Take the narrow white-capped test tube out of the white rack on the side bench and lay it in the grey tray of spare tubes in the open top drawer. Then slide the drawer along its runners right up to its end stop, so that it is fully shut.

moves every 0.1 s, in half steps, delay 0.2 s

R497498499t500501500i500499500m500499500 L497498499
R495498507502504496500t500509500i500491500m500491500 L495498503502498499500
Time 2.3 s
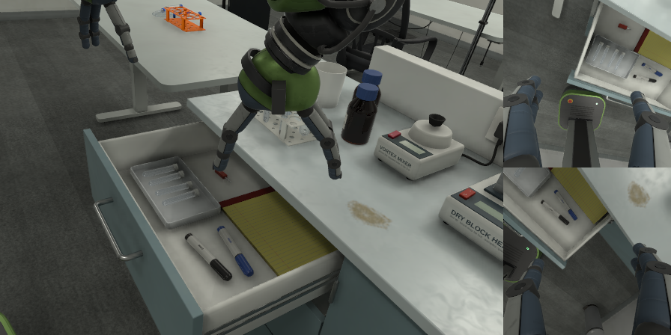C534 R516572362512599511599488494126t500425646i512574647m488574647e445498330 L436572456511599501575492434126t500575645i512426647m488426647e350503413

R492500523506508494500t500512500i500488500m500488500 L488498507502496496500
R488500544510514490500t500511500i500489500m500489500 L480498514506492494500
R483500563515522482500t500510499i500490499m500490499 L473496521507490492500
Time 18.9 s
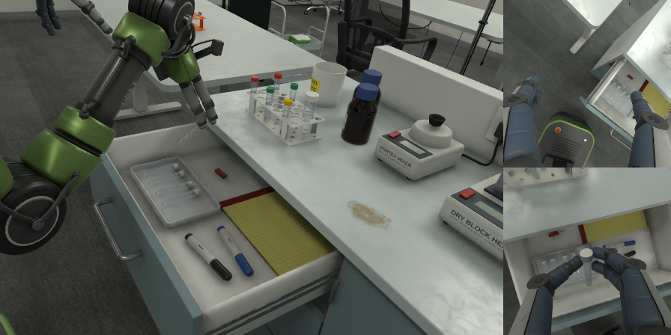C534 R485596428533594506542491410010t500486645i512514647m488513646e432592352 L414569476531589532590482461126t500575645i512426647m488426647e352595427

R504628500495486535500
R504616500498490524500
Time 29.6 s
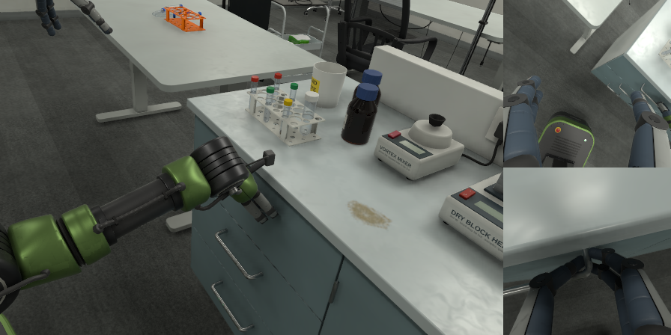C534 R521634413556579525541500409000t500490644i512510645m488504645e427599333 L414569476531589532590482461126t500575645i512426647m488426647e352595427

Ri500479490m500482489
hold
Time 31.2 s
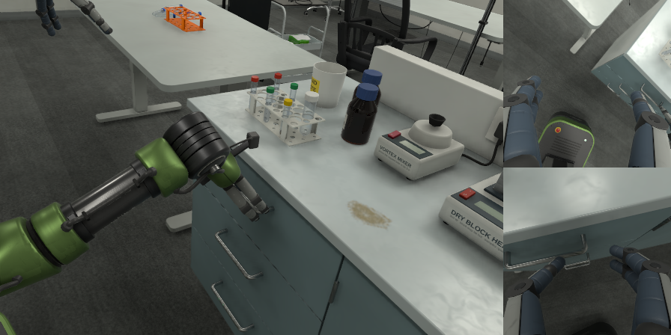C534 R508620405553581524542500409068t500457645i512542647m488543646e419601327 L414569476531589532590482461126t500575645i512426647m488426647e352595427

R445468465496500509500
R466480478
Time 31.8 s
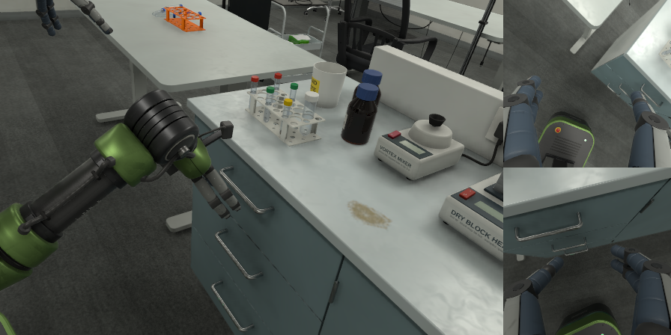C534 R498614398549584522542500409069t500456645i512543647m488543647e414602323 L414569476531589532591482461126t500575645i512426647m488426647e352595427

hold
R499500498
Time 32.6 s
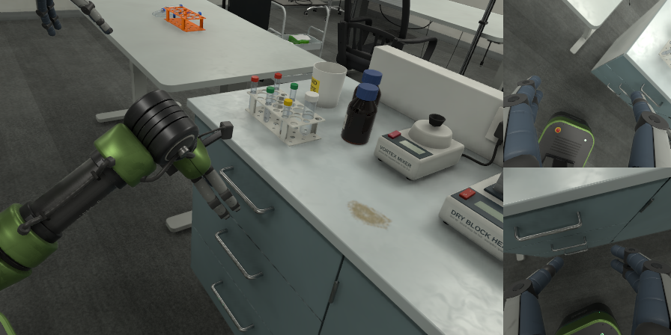C534 R498615398549584522542500409069t500456645i512543647m488543647e414602323 L414569476531589532591482461126t500575645i512426647m488426647e352595427

done
